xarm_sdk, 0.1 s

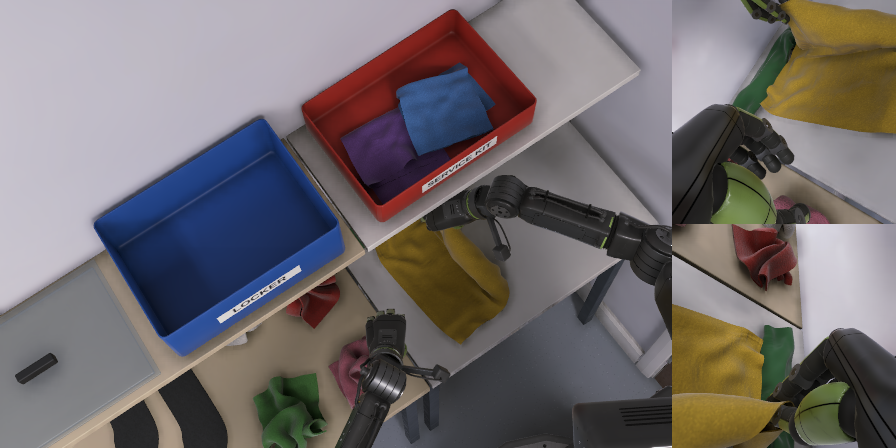R 629 -112 113, 28 -8 -96, 44 90 5, 0, tips 13 41 125, 20 50 126, 3 52 126, -13 47 121, -28 49 109. L 483 101 90, 8 -5 -100, -81 58 -10, 37, tips 15 -21 124, 21 -72 125, 4 -73 125, -13 -73 122, -28 -75 109. Base. Camera 50 321 1932, 36 -13 -92, -55 -83 -10
right.set_servo_cartesian([629.1, -111.6, 112.6, 177.0, 16.5, 152.9])
right.set_gripper_position(0)
right.move_thumb(13.3, 41.4, 124.6)
right.move_index(19.9, 50.0, 125.5)
right.move_middle(3.3, 52.0, 126.0)
right.move_ring(-12.6, 46.7, 121.2)
right.move_little(-28.0, 48.5, 108.7)
left.set_servo_cartesian([483.5, 100.9, 90.2, -174.4, 0.3, -125.7])
left.set_gripper_position(325)
left.move_thumb(15.0, -20.8, 123.9)
left.move_index(20.9, -72.2, 124.9)
left.move_middle(4.1, -72.8, 125.2)
left.move_ring(-12.6, -73.0, 121.5)
left.move_little(-27.6, -75.4, 109.3)
base.move(0.0, 0.0, 0.0)

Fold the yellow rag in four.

right.set_servo_cartesian([628.5, -113.0, 111.9, 176.9, 16.2, 152.7])
right.move_thumb(18.9, 72.5, 109.9)
right.move_index(19.4, 32.5, 117.7)
right.move_middle(4.6, 42.2, 120.8)
right.move_ring(-12.5, 46.6, 121.1)
right.move_little(-27.9, 48.5, 108.7)
left.set_servo_cartesian([482.4, 99.1, 90.2, -174.5, 0.2, -124.9])
left.set_gripper_position(324)
left.move_thumb(15.0, -21.7, 123.9)
left.move_index(20.9, -72.2, 124.8)
left.move_middle(4.1, -72.9, 125.2)
left.move_ring(-12.6, -71.5, 121.6)
left.move_little(-27.6, -73.8, 109.4)
base.move(0.1, 0.0, 0.0)
